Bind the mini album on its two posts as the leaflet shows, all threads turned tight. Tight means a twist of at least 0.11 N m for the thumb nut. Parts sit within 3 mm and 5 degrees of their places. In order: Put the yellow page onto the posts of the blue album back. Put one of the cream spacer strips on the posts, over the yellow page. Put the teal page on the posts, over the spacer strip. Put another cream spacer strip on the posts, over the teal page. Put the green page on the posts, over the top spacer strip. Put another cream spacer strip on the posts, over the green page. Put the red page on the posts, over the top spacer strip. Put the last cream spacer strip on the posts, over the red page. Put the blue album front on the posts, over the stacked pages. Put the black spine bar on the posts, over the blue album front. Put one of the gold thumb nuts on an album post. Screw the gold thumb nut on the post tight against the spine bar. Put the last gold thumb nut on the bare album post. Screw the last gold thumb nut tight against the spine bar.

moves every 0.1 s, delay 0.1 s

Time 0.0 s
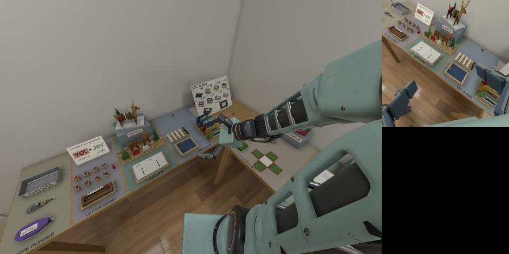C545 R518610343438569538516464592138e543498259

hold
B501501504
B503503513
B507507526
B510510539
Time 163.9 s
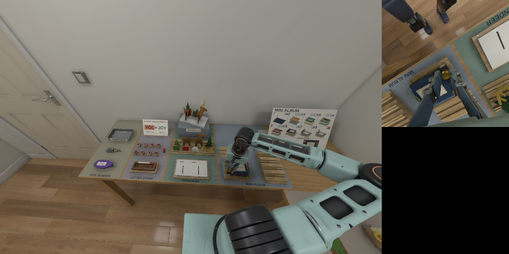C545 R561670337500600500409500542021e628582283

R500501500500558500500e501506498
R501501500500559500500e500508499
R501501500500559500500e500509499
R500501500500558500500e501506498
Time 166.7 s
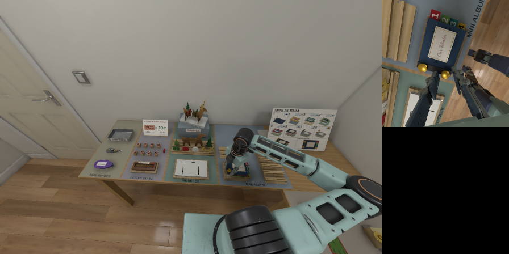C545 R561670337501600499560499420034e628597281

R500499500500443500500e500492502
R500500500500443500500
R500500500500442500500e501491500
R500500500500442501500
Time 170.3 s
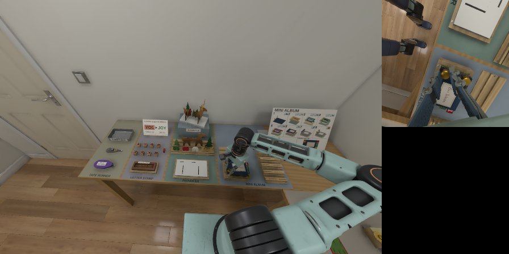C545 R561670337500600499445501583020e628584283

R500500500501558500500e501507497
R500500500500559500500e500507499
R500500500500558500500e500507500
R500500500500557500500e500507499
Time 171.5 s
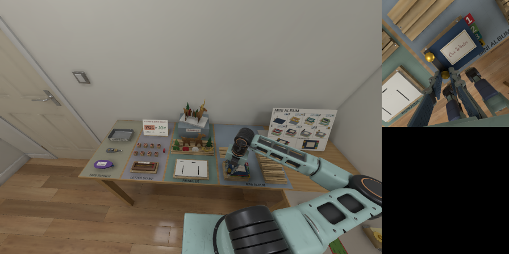C545 R561670337500600500589500455020e628595281

R500501500500557500500e499513498
R500501500500554500500e498511500
R499501500500533500500
R499501500500512500500
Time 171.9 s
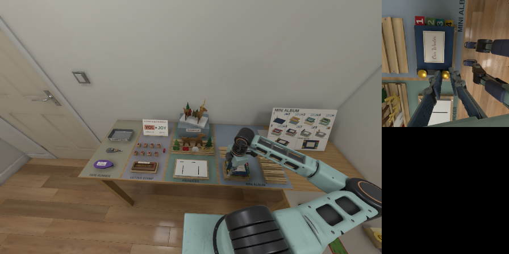C545 R561670337500600500519500402020e628599280

hold
hold
R500501500500498500513
R500501500500493500500
R500501500500473500500e500498500
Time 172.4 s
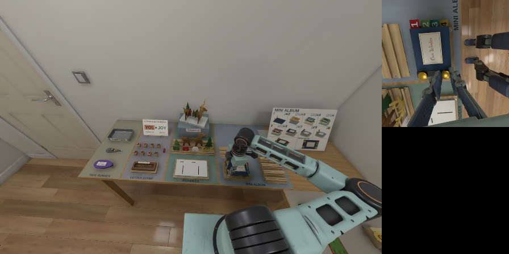C545 R561670337500600500515500401020e628599280

R500500500500453500500
R500499500500444500500e501490501
R500499500500442500500
R500500500500443500500e500490502
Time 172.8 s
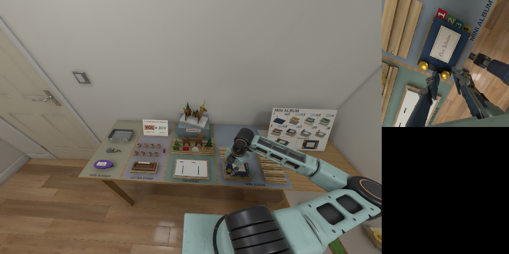C545 R561671337500600500568500427034e628596281

R500500500500443500500e500494501
R500500500500442500500
R500500500500443500500e500492501
R500500500499443500500
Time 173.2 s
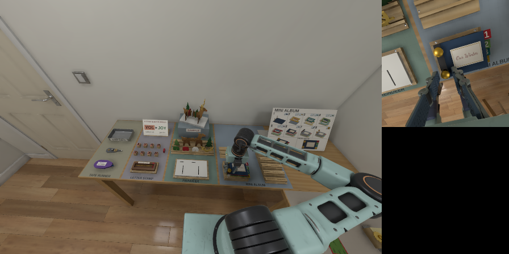C545 R561670337500600500600500505034e628592281

R500500500499443501500e501492500
R500500500500443501500e500493500
R500500500500443500500e501495500
R500500500500442500500
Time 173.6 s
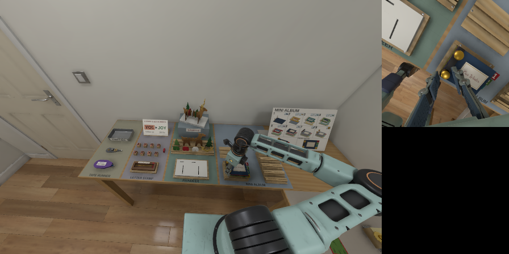C545 R561670337500600499561500579034e628588282

R500500500500442500500e499493502
R500499500500443500500e501495499
R500500500500442501500e500496499
R500500500500443500500
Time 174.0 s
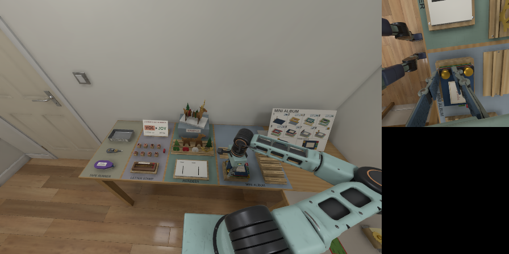C545 R561671337500600500479500598034e628586283

R500500500500443500500e498493503
R500500500499443500500e500497501
R500500500499443500500
R500500500500442500500e500494500
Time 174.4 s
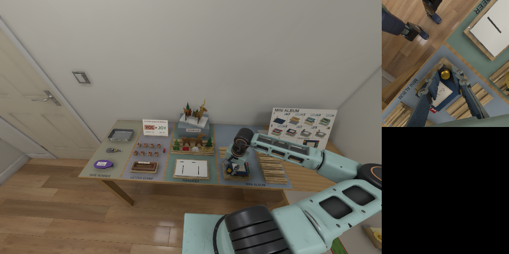C545 R561670337500600500412501548034e627583283

R500500500500442501500
R500500500500444501500e500496499
R500500500500447500479e499497502
R500500500500467500500
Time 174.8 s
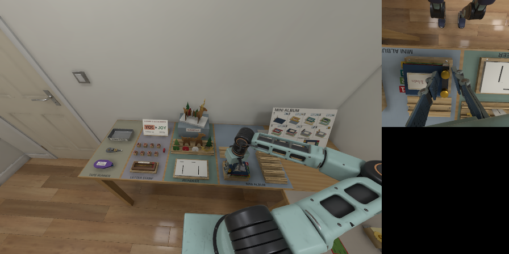C545 R561670337500600500407500463034e627580283

R500500501500489500500
hold
R500500500
hold
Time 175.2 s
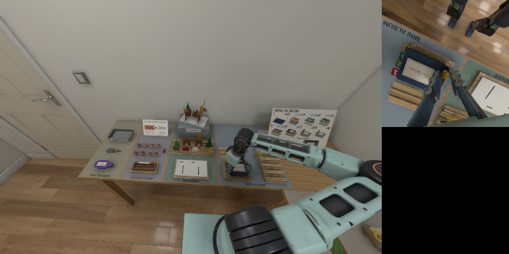C545 R561671337500600500422500438021e627580284

R500500500500504500500
R500500500500524500500e499503501
R500500500500546500500e501506498
R500500500500555500500e501506498
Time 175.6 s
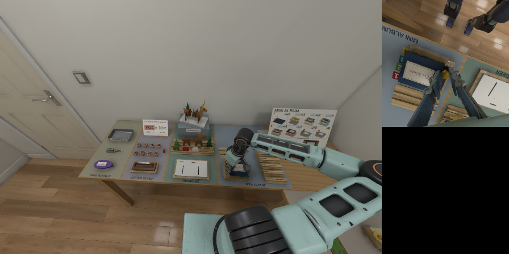C545 R561671337500600500413500451021e627580283

R500500500500557499500e501504500
R500500500500558499500e501506500
R500500500500558500500
R500500500500557500500e502506497
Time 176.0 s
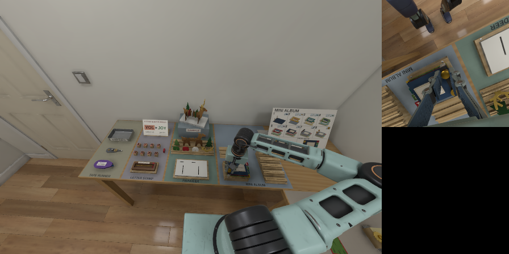C545 R561670337500600500403500523021e627582283

R500500500500558500500e501508498
R500500500500558500500e500508499
R500500500500558500500e499506501
R500500500500557500500e500508500
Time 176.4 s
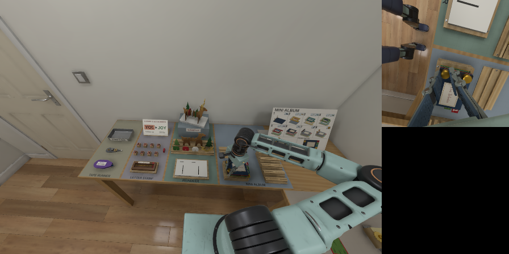C545 R561670337500600500465500594021e628584282

R500501500500557500500
R500501500500558500500e500508499
R500500500500558500500e499510500
R500500500500557500500
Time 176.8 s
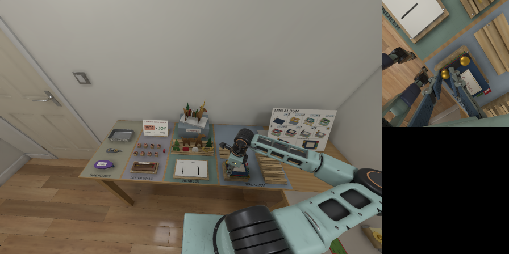C545 R561671337500600500550500587021e628588282

R500500500500558500500e500509498
R500501500500557499500e501512498
R500501500500558499500e499510501
R500500500500558499500e500508500
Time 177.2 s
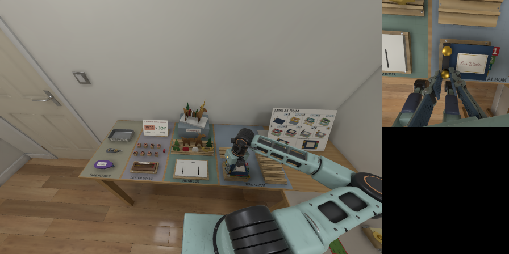C545 R561671337500600500598500518021e628593281

R500501500500558500500e500510498
R500501500500558500500e499511499
R500501500500558499500e499509501
R500501500500558500500e498510500
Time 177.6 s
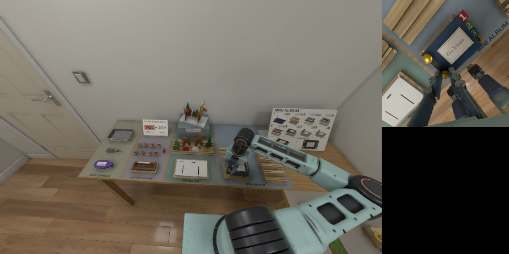C545 R561670337500600500577500436021e628596281

R500501500500554500500e499510499
R500501500500533500500
R500501500500511500500
hold
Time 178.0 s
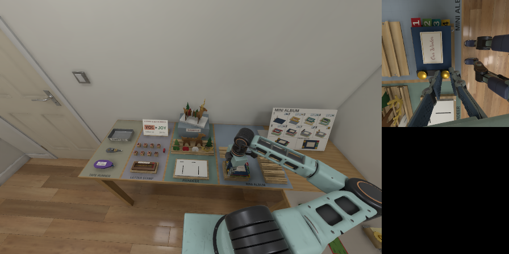C545 R561670338500600500516500401021e628599280

hold
R500501500500498500513
R500501500500493500500
R500500500500473500500e500495501
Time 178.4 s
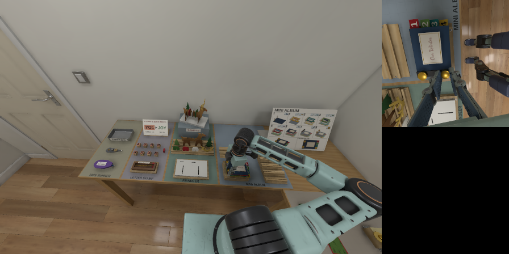C545 R561670338500600500514500401021e628599280

R500499500500453500500e501493500
R500500500500444500500e500491502
R500500500499443500500e502490501
R500500500499442500500
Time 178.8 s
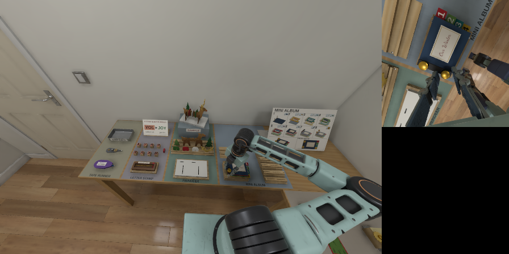C545 R561671337500600500559500419034e628597281

R500500500500443500500e500490502
R500500500500443501500e501492499
R500499500500443501500e500492500
R500500500500442500500e501491500
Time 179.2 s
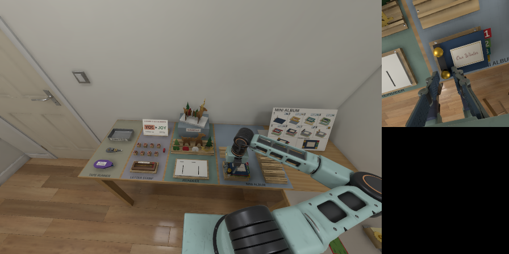C545 R561670337500600499600500504034e628592282

R499500500500442500500e501493500
R500500500500443500500e501491500
R501500500500443500500e500492500
R500500500500443501500e500494500
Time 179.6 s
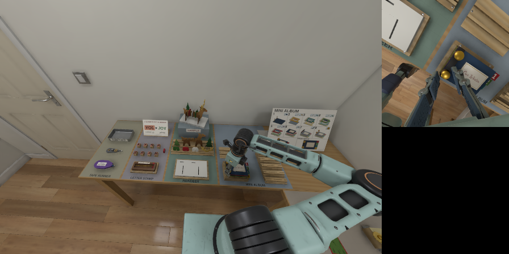C545 R561671337501600500561500579034e628589282

R500500500499442501500
R501500500500442500500e499494501
R500500500500443500500
R500499499500442500500e499496501
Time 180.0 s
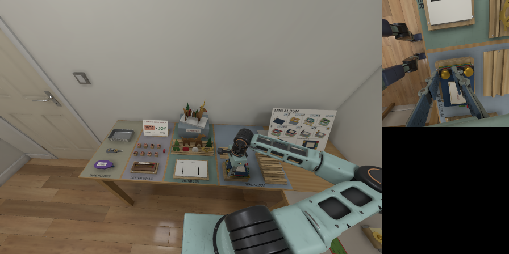C545 R561671337500600500480500598034e628585282

R500499501500442500500
R500501500500443501500e498495502
R500501500500443500500e500497500
R500500500500442500500e500496500
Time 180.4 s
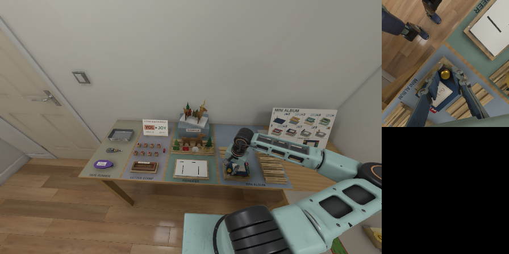C545 R561671337500600500418500557034e627582283

R500500500500442500500e499493501
R500499500500442500500e499494501
R500500500499446500479
R500500500499467500500e500498501
